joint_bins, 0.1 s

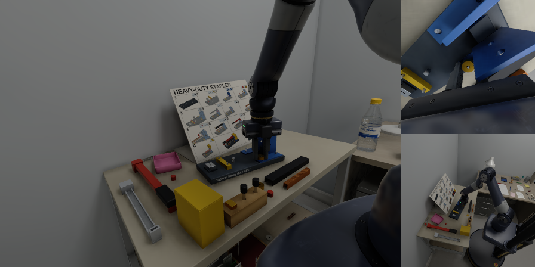R joints 13 50 92 0 37 4, 492 -96 41, 0 0 -100, -29 -96 0, 24. Torso joints 537. Camera 23 268 318, 90 -31 -31, -35 -93 -8

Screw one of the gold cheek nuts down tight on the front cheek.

128 128 128 128 128 170 0 128
